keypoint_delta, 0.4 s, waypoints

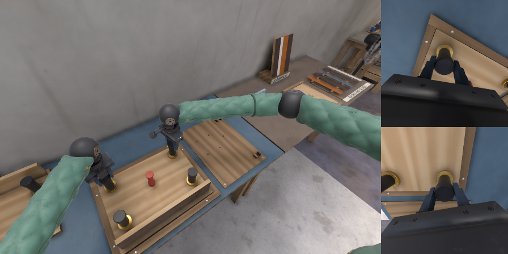R -67 703 521, 1 100 0, -73 1 68, 42. L -332 702 341, 0 100 0, 67 0 74, 42. Base. Camera 795, 2 74 68, 100 -3 0

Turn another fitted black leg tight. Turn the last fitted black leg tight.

R501500500447500487548500513 L500500499515499449486500551 B500500500
